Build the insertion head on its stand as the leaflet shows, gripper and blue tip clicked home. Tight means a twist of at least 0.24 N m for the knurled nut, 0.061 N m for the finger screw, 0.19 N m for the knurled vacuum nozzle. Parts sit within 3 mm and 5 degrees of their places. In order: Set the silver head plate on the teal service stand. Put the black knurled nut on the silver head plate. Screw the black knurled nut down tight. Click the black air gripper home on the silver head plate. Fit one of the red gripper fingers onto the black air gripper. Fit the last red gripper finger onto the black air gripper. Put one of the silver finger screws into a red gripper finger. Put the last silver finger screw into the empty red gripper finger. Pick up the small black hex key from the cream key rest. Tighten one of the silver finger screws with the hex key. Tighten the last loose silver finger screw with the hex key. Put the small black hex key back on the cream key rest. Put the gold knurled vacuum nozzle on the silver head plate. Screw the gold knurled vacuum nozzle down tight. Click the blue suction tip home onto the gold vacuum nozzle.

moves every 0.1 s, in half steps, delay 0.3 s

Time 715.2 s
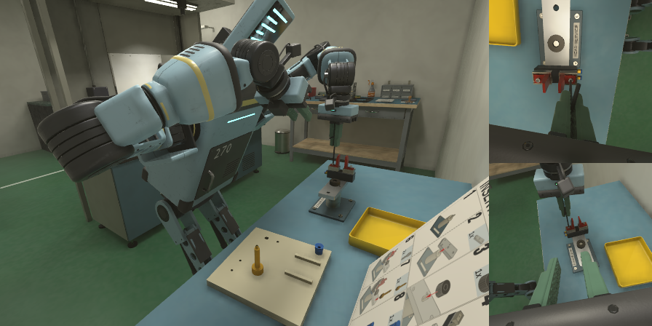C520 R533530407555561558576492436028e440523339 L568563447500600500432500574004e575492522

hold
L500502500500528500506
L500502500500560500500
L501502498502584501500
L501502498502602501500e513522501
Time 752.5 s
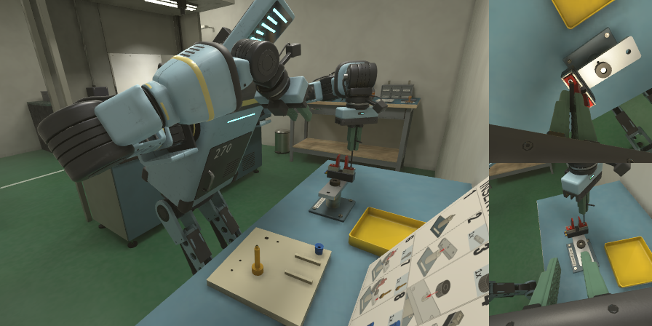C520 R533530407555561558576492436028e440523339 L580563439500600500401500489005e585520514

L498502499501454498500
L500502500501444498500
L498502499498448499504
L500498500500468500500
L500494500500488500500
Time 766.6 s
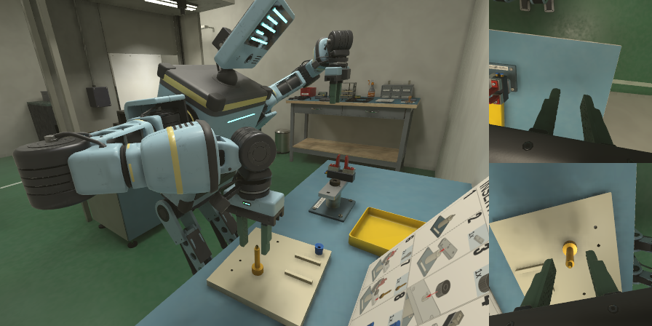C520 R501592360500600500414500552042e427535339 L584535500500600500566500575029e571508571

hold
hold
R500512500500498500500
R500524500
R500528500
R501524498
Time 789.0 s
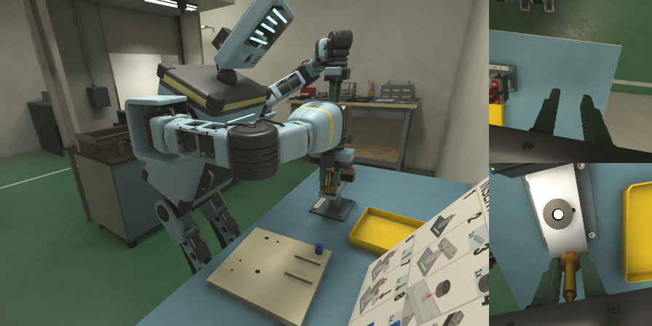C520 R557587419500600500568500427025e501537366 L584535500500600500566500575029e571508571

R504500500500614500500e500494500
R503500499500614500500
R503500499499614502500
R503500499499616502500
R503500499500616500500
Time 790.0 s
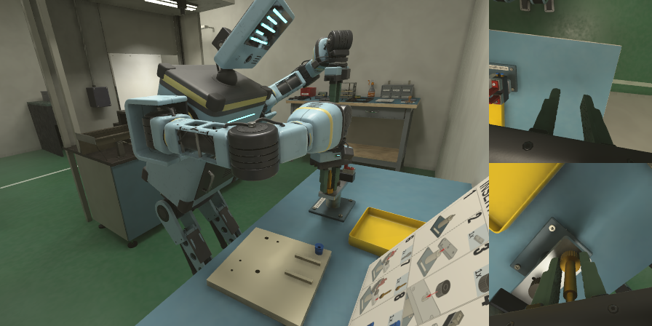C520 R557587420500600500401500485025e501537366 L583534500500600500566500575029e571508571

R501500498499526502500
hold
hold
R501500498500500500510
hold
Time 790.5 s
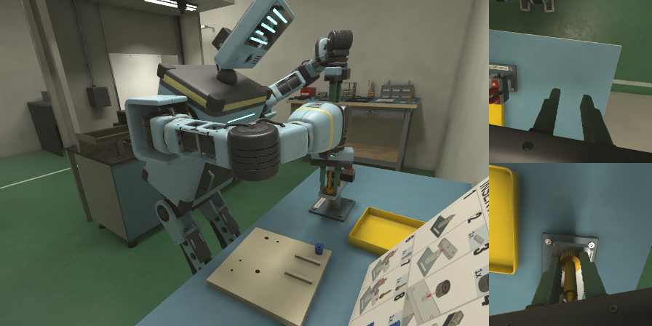C520 R557588420500600500404500529025e501538366 L584535500500600500566500575029e571508571

hold
hold
R500500500500492500500
R500500500500466500500e500492500
R500500500500436500500
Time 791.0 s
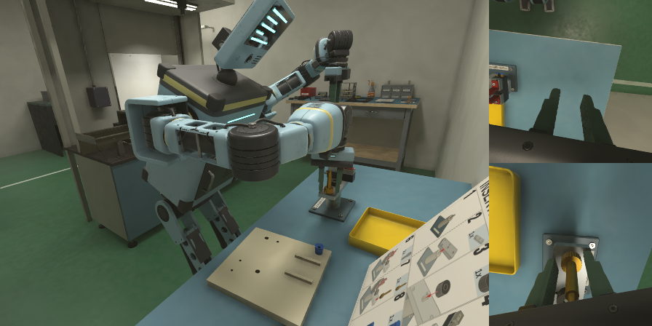C520 R557588420500600500404500529035e501538366 L584535500500600500566500575029e571508571

R500500500500410500500
R500500500500392500500
R500500500500386500500
R500500500501386498500
R500500500501386498500
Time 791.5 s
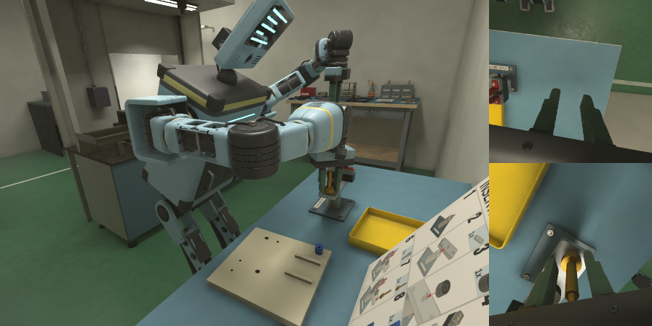C520 R557587420500600500407500464035e501537366 L584535500500600500566500575029e571508571

R498500499500386500500
R500500500500386500500
R500500500501386498500
R500500500501386498500e498494499
R500500500500384500500
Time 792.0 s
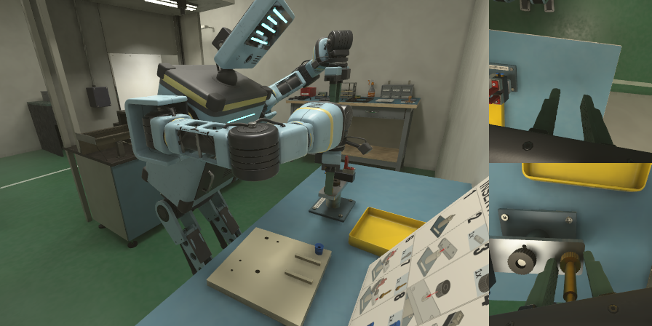C520 R557587419500600500488500401035e501538366 L584535500500600500566500575029e571508571

R500500500500384500500
R500502500500386500500
R500500500501386498500
R500500500502386501500
R500500500500386500500
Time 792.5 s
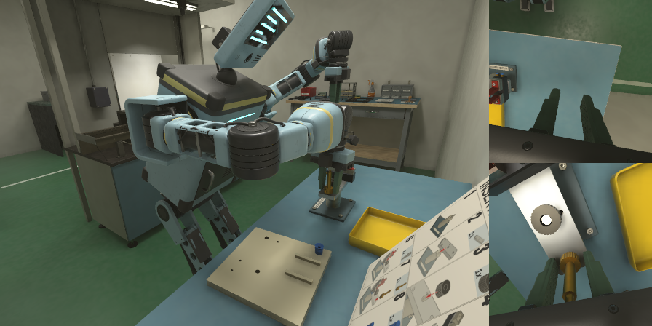C520 R557588419500600500582500443035e501537366 L584535500500600500566500575029e571508571

R500500500501386498500
R500500500501386498500
R500498500500386500500
R500498500500386500500
R500500500500386500500e500494500
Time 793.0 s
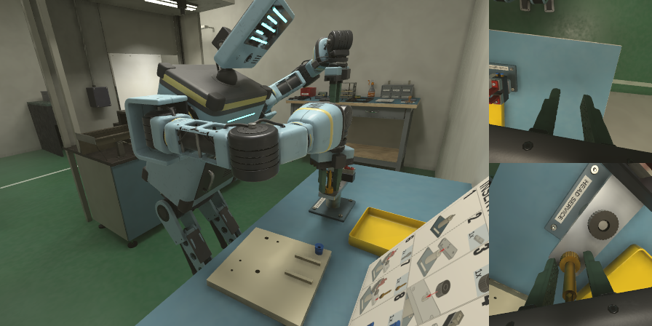C520 R557588419500600500589500546035e501538366 L584535500500600500566500575029e571508571

R500502500500386500500
R500500500500394500500
R500500500500418500500
R500500500500444500494
R500500500500472500500
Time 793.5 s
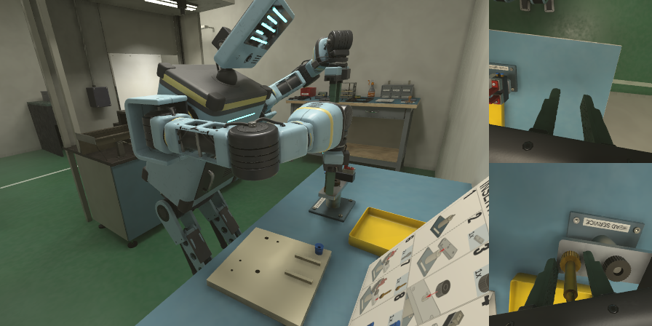C520 R557588419500600500503500600035e501537366 L584535500500600500566500575029e571508571

R500500500500492500494
hold
R500500500500502500494
hold
R500500500500510500494
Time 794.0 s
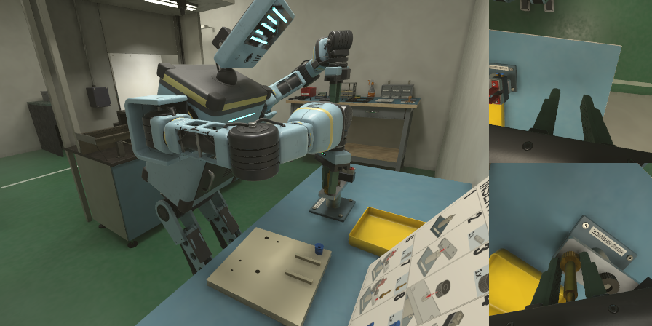C520 R557588420500600500477500597026e501537366 L584535500500600500566500575029e571508571

R500500500500534500500
R500500500500564500500
R500500500500590500500
R500500500500606500500
R500500500499614502500e500494500
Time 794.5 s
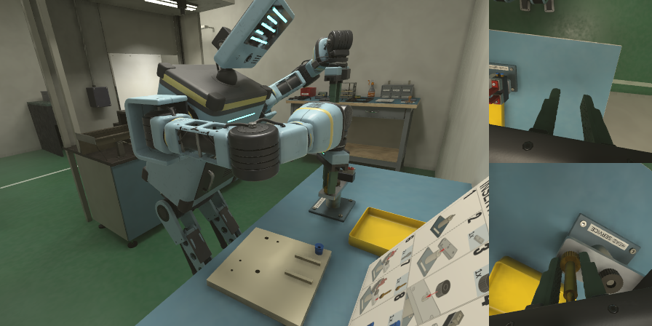C520 R557588420500600500503500600025e501538366 L584535500500600500566500575029e571508571

R500500500499614502500
R500500500499614502500
R500500500499614502500
R500500500499614502500
R502500501499616502500
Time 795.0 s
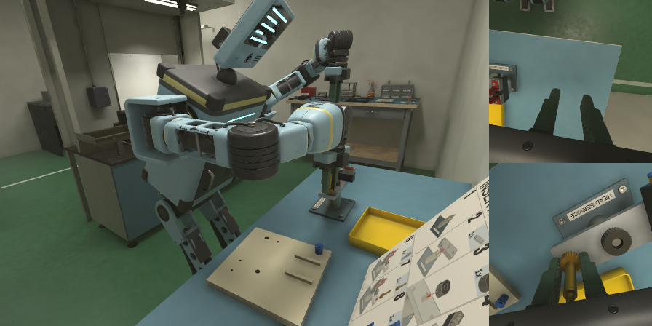C520 R557588419500600500588500547025e501537366 L584535500500600500566500575029e571508571

R502500501499616502500
R502500501499614502500
R502500501500614500500
R502500501500614500500e500494500
R502500501500614500500
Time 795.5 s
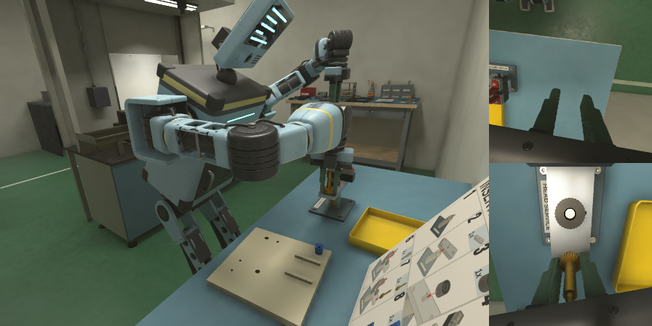C520 R557588419500600500583500444025e501538366 L583534500500600500566500575029e571508571

R503500499500616500500
R503500499499616502500
R503500499499614502500
R503500499500614500500
R503500499500614500500
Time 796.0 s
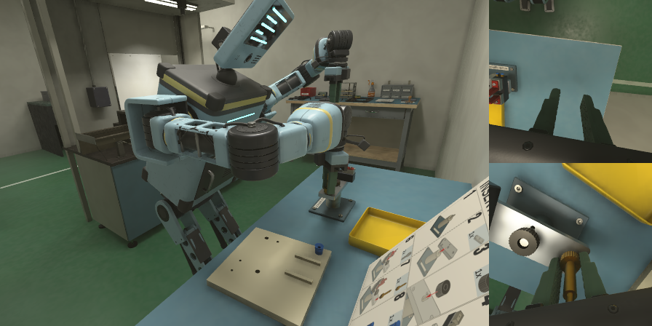C520 R557588420500600500488500401025e501537366 L583535500500600500566500575029e571508571

R503500499499614502500
R503500499497614501500e502492501
R503500499497616501500
R501500498499608502500
R501500498500582500500
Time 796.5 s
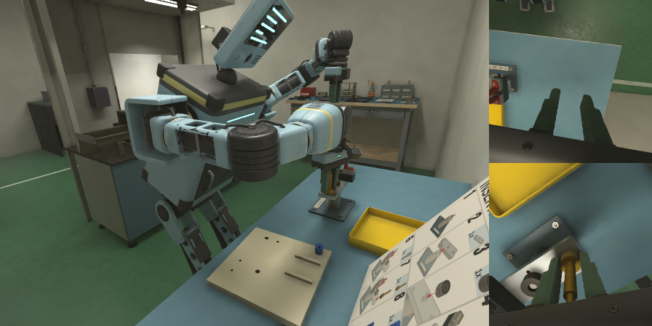C520 R557588420500600500407500463025e501537366 L583535500500600500566500575029e571508571

R501500498499554502500
R501500498499528502500
hold
hold
R501500498500500500510
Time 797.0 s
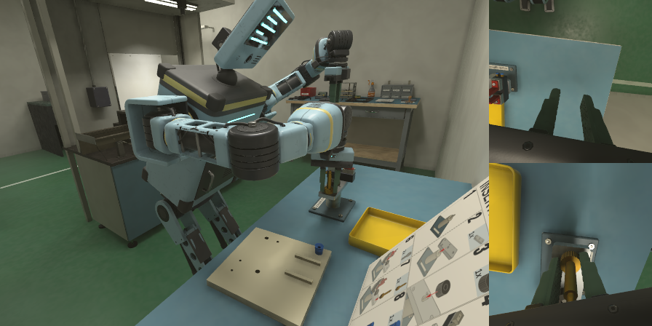C520 R557588420500600500404500529025e501537366 L584534500500600500566500575029e571508571

hold
hold
hold
R499500502500498500500
R500500500500478500500
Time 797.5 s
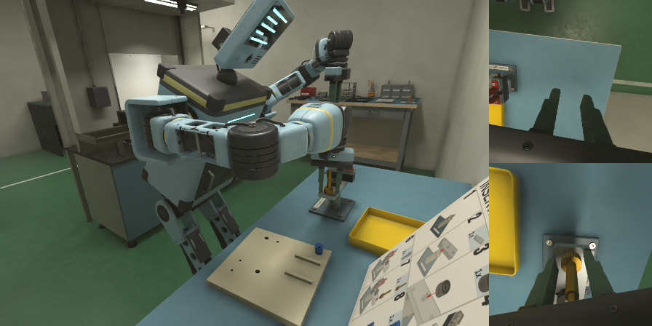C520 R557588419500600500405500530035e501537366 L584535500500600500566500575029e571508571

R500500500500450500500
R500500500500422500500
R500500500500400500500
R500500500500388500500
R500500500501386498500
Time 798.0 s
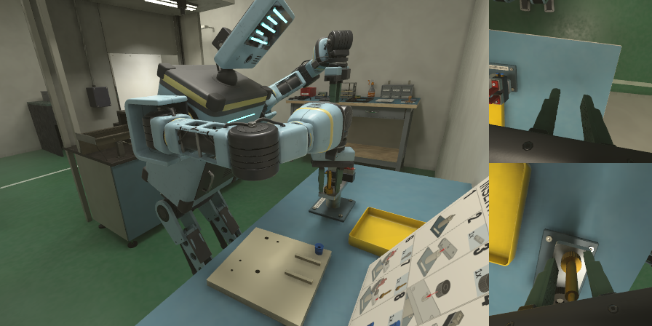C520 R557588419500600500400500495035e501537366 L584535500500600500566500575029e571508571

R500500500501386498500
R500500500500386500500e500494500
R500500500500386500500
R500500500501386498500
R500500500501386498500
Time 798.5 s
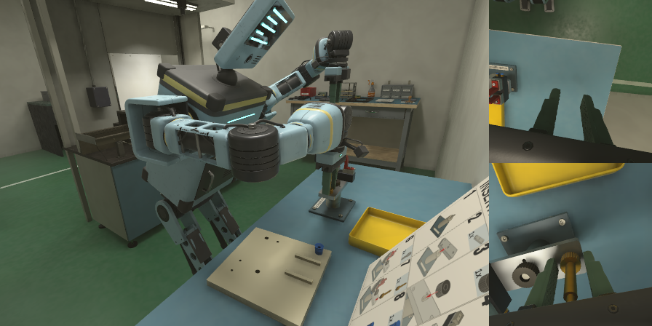C520 R557588419500600500457500410035e501537366 L584535500500600500566500575029e571508571

R500500500500386500500
R500500500500386500500
R500500500500384500500
R500500500500384500500
R500500500501386498500
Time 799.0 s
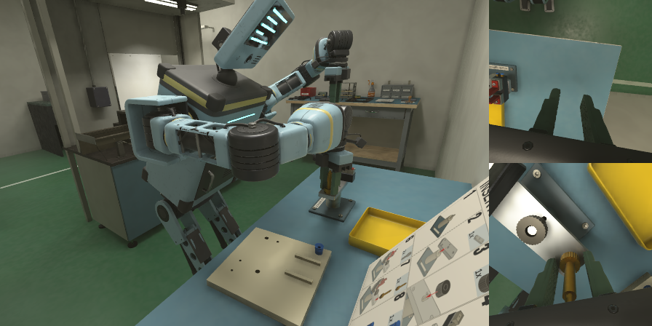C520 R557588420500600500559500420035e501538366 L584535500500600500566500575029e571508571

R500500500503386499500e498494499
R500500500500386500500
R500498500500386500500
R500502500500386500500
R500500500500386500500
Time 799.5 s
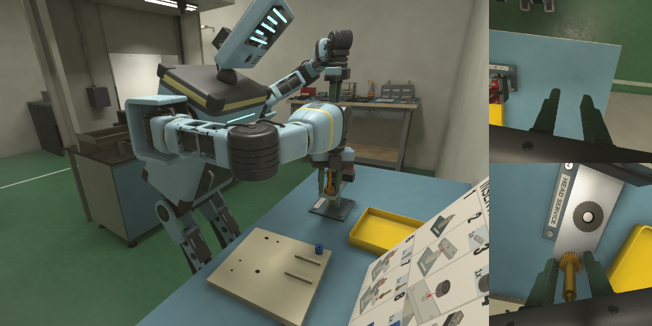C520 R557588419500600500599500515035e501537366 L584534500500600500566500575029e571508571

R500500500500386500500
R500500500500386500500
R500500500501386498500
R500500500501404498500
R500500500500430500494
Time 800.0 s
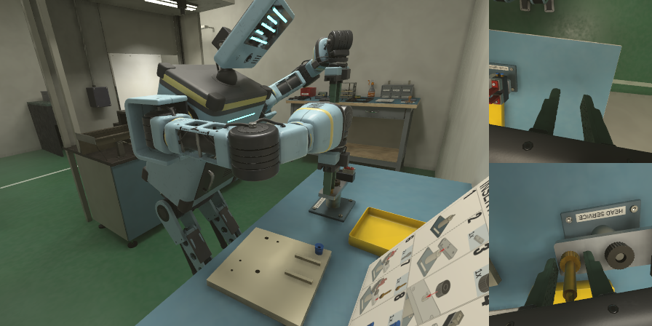C520 R557588419500600500533500595035e501538366 L584535500500600500566500575029e571508571

R500500500500460500500
hold
R500500500500498500494
hold
R500500500500500500494
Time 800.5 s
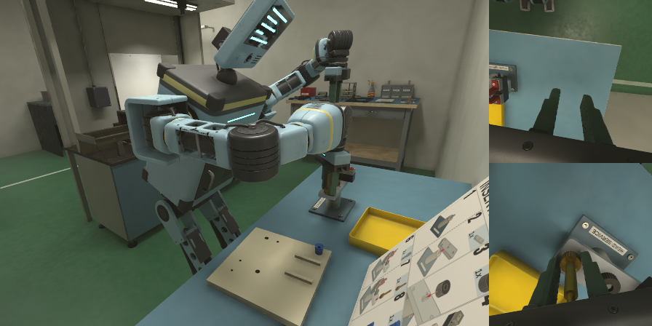C520 R557588420500600500477500597029e501538366 L584535500500600500566500575029e571508571

hold
R500500500500500500494
R500500500499502502500
R500500500499522502500
R500500500500550500500
R500500500500578500500
R500500500500602500500e502492501
R500500500500612500500
